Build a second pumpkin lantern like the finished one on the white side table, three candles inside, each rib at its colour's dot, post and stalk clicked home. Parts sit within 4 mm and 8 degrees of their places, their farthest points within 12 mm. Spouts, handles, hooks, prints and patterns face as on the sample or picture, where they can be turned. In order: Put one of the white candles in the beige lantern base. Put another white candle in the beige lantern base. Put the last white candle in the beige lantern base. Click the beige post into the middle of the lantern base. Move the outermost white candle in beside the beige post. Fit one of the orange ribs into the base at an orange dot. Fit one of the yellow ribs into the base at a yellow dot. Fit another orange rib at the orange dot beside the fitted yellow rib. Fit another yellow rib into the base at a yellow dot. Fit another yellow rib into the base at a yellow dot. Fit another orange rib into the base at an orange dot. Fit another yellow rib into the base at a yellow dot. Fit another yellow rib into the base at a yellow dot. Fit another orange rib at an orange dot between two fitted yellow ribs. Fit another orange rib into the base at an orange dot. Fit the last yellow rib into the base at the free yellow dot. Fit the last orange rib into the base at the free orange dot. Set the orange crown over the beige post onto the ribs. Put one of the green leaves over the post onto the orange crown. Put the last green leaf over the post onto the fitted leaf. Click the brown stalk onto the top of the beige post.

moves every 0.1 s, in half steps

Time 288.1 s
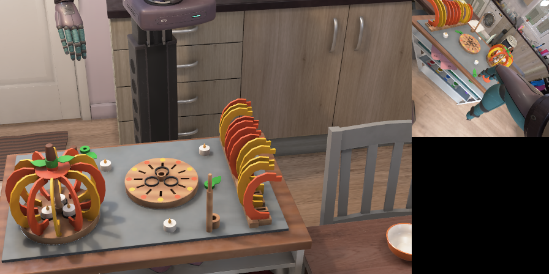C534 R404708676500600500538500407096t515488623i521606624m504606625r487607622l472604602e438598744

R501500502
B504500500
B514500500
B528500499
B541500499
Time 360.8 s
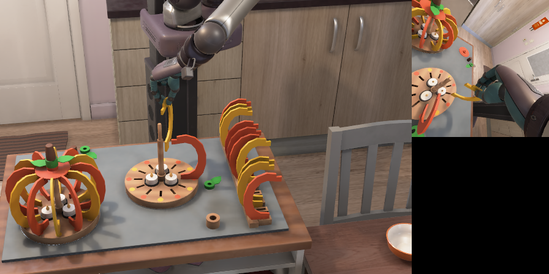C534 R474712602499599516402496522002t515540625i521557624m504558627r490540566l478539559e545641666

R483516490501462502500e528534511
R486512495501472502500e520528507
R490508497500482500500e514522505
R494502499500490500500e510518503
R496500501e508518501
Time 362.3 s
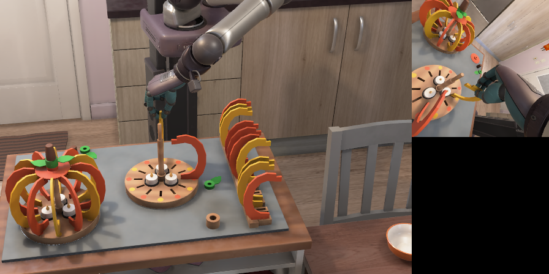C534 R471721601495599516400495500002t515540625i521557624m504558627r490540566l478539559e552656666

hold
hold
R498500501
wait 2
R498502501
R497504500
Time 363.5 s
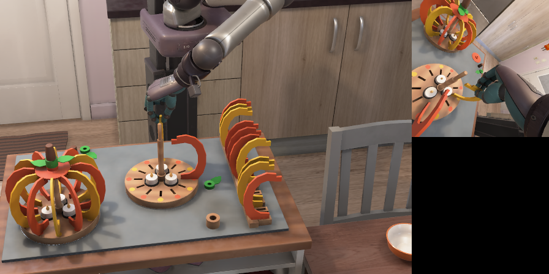C534 R471725601495599516400495500002t515540625i521557624m504558627r490540566l478539559e552657666

hold
R498500501
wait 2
R498504501
R498510501
R497516502
R497516502
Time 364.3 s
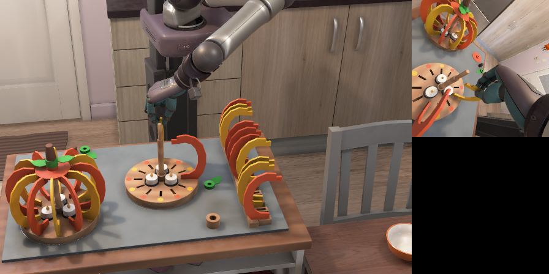C534 R471726601495599516400495500002t515540625i521557624m504558627r490540566l478539559e552658665

R497510502
R498504501
hold
hold
Rt500502499i500497499m500498499
R498494501t500499500i500499500m500499500
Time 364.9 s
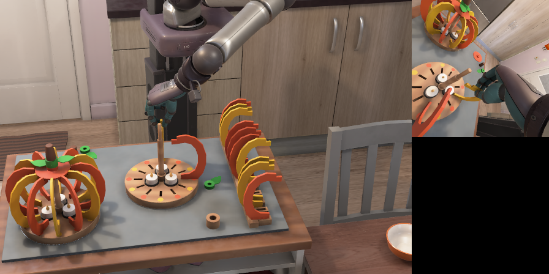C534 R471728601495599516400495500003t515539625i522557624m504558627r490540566l478539559e552659665

R500472503t500498500i500502500m500502500
R504450505499504498500t500497500i500505500m499505500
R518444517497516500500t500491499i500510500m500508499
R536454528497528500500i501508501m501505499
R551470537497536500500t500494500i502502501m502502499
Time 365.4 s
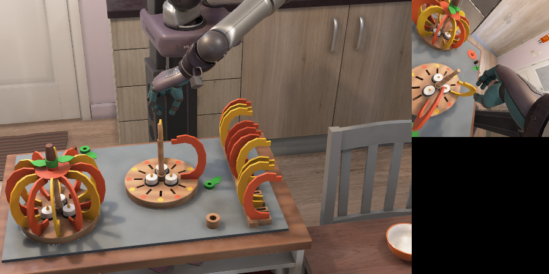C534 R476718604497599515401496511020t515531624i522566625m504564626r490540566l478539559e553655668

R557482542494542499500t500498500
R560492543494544499500i501497500m501499499
R561498544494546499500
R561502544494544499500m501500500e518514524
R561504544494544499500m501500500e518516524
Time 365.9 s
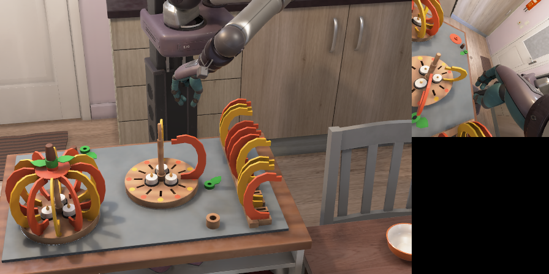C534 R490717613502600510410497544018t515530624i523563625m506564625r490540566l478539559e557657675

R561506544496544501500
R560508543496544501500
R558510544496544501500
R560510543496544501500
R561510544496544501500
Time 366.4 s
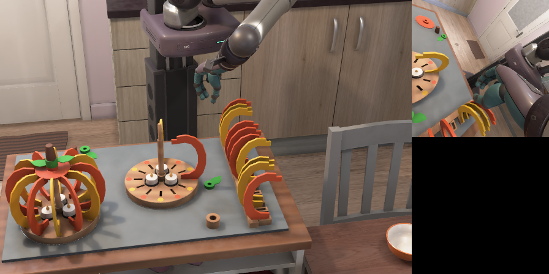C534 R505719623503600505431498572018t515530624i523563625m507563625r490540566l478539559e561659681

R561510544497544502500e509494526
R561512544497544502500e502472523
R560512543497544502500e495450524
R557514542497544502500e490438523
R556514541497542502500e486438521
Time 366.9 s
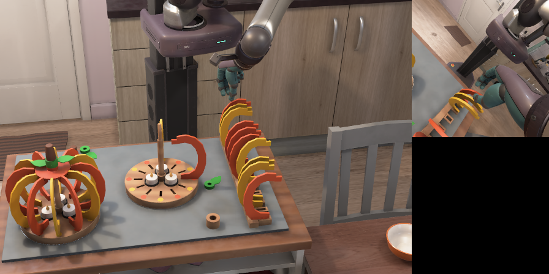C534 R519723632501600501460500591018t515530624i523563625m507563625r490540566l478539559e562652687

R548510534497536502500e486448515
R536508528498528501500e492468513
R520504517498516501500e498486507
hold
hold
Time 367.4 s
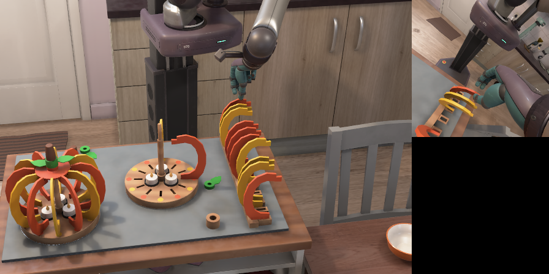C534 R525724636500600499475501597018t515530624i523563625m507563625r490540566l478539559e560645690

hold
R496508501
R497516502502500499500
R497518502
R498516501
R497514502
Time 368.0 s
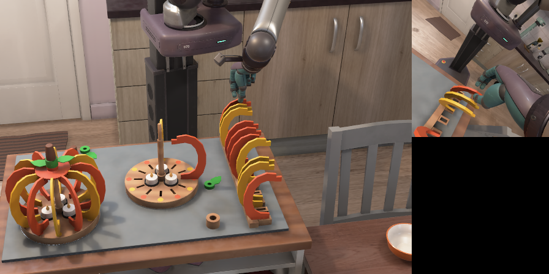C534 R525727636500600500475500597018t515530624i523563625m507563625r490540566l478539559e561647689

R497514502
R495512504
R497512502
hold
hold
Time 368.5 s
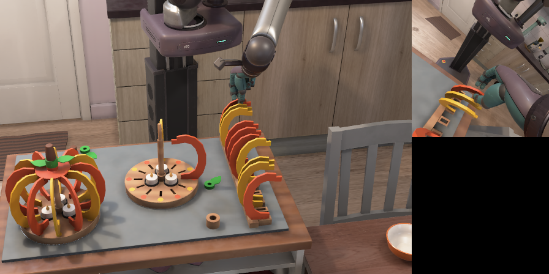C534 R525730637500600500475500597018t515530624i523563625m507563625r490540566l478539559e561648688

hold
R497498502t500504500i498498500m499497500
Ri498496499
Rt500504500
Rt500505500i499496499m499497500
Rt500505499i500497499
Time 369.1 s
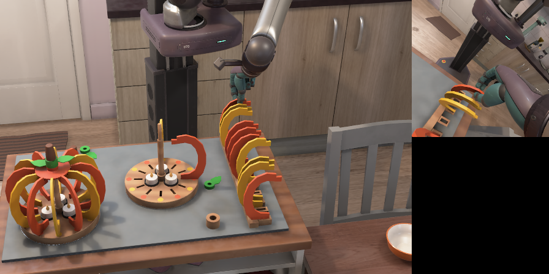C534 R525730637500600500475500597010t515535624i521559624m505560625r490540566l478539559e561648688

Rt500506499i500497499m499497500
Rt501506499i500497499m499497500
hold
Rt500504500m499497500
Rt500505499
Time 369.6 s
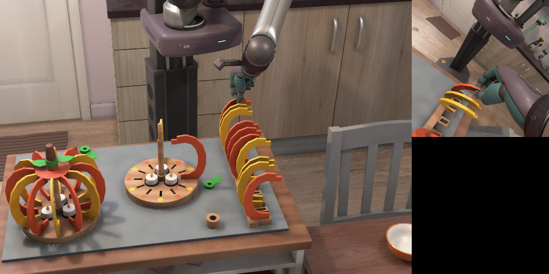C534 R525730637500600500475500597003t516539624i521557624m504557626r490540566l478539559e561648688

Rt500506499
Rt500509498m500497500
Rt500511497m501496499
R498498501i499498500
R498488501501500502500
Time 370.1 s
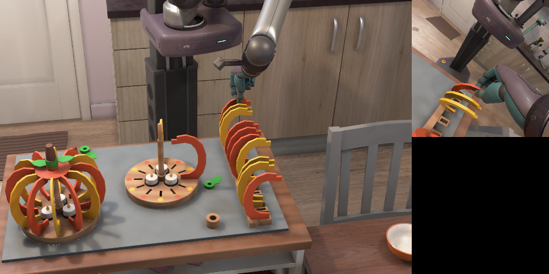C534 R525730637500600500475500597002t515541624i521558624m504557627r490540566l478539559e561648688

R497476500504500502500
R497466500e486474495
R497466500506500501500e480462493
R497474502e482468493
hold
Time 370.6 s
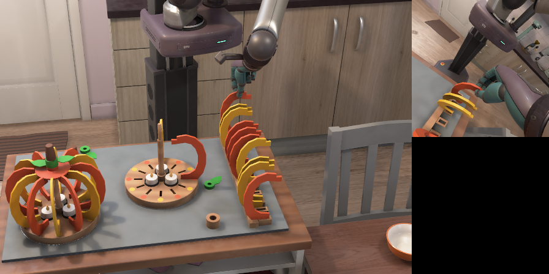C534 R525724637499600503474497597002t516542624i521559625m504557627r490540566l478539559e558642688

hold
hold
R481478504500508500500
R462456509500518500500
R436436515503530500500
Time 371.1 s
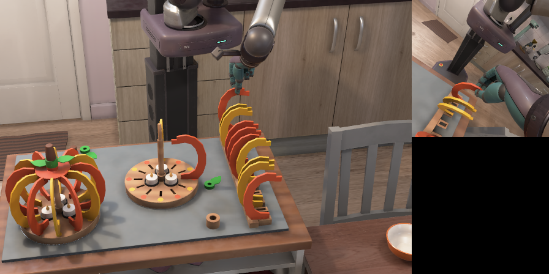C534 R523720637499600504479496598002t516542624i521559625m504557627r490540566l478539559e557640687

R420428518503538500500e456444478
R411426512503542500500e442436466
R407428503503544500500e437440460
R408432492504544502500e425442451
R408436482506544501500e422452446
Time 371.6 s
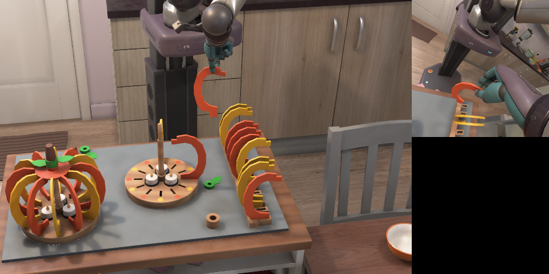C534 R504704639500600506511494599002t516542624i521559625m504557627r490540566l478539559e544627680

R411438469504544499500e411454442
R410442458503544500500e404462440
R412446446503544500500e393466438
R413450435503544500500e369460443
R418456424502542499500e344456453
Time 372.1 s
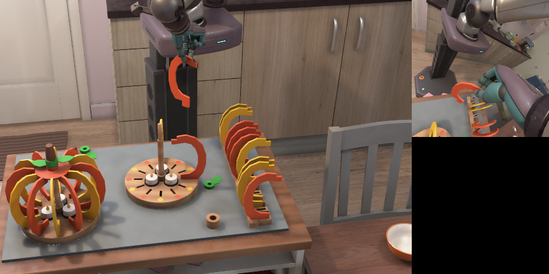C534 R485692629503600509544491589002t516542624i521559625m504557627r490540566l478539559e521617666

R421460419502542499500e324458463
R425468414502540499500e320476468
R431474412502538499500e323496471
R434488409499536498500e336520469
R437506407499534498500e354544463
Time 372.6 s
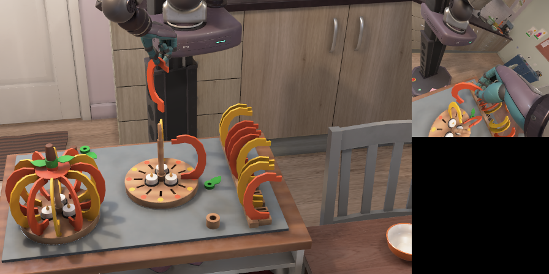C534 R468685609506599510569488572002t516542624i521559625m504557627r490540566l478539559e482613658

R448538421499528498500e389556459
R469576449499518498500e433554461
R488608477
R499624496
R502624503
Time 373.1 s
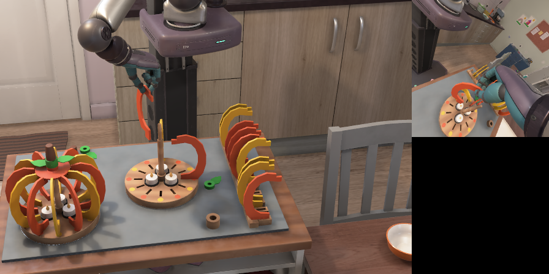C534 R461702597508599509578488562002t516542624i521559625m504557627r490540566l478539559e467625650

R502616503
R501594504
R500564503
R500534503
R501514502
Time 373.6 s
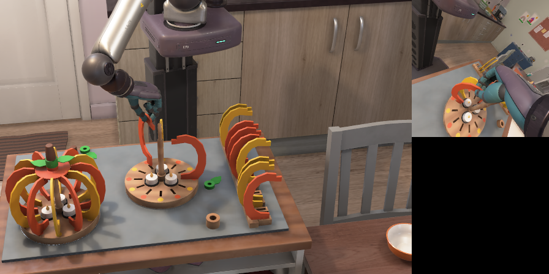C534 R461721597508599509578488562002t516542624i521559625m504557627r490540566l478539559e467632645

hold
hold
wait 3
R502498503
R504498505
hold
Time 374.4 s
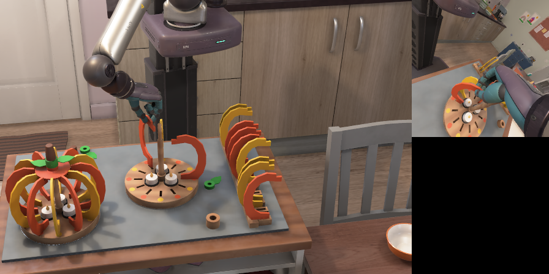C534 R462722598508599508578488562002t516542624i521559625m504557627r490540566l478539559e467632645

hold
hold
R501502504
R502504506
R504504505
R504502505e493502500
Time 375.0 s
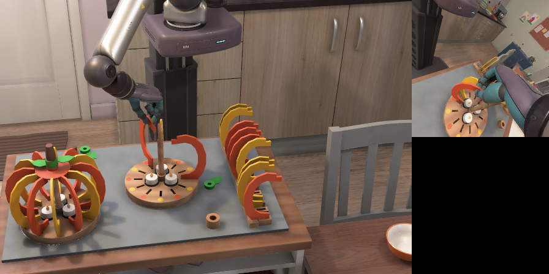C534 R462723598508599508578488562002t516542624i521559625m504557627r490540566l478539559e467632645

R502504503
R500506503
R500508503
R500510503
hold
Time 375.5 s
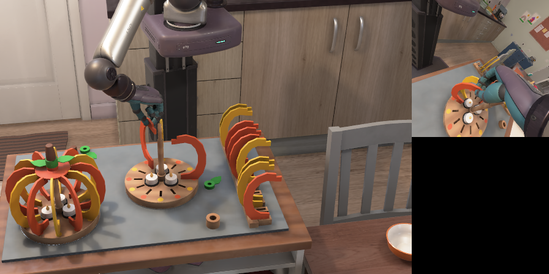C534 R462725598508599508578488562002t516542624i521559625m504557627r490540566l478539559e466633644

hold
hold
R500504503
R500510503
R501516502
R501514502
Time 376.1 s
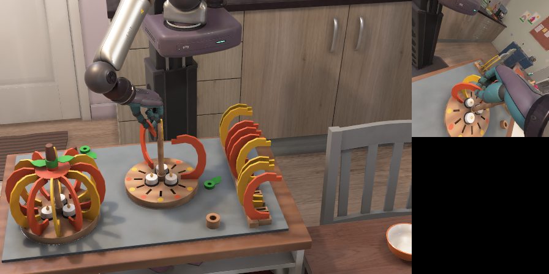C534 R462727598508599508578488562002t516542624i521559625m504557627r490540566l478539559e466634644

R501508502
hold
R500500503
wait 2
Rt499501499i500498499m500498499
R501494504t500499500i500499500m500499500
R502474503t500498500i500502500m500502500
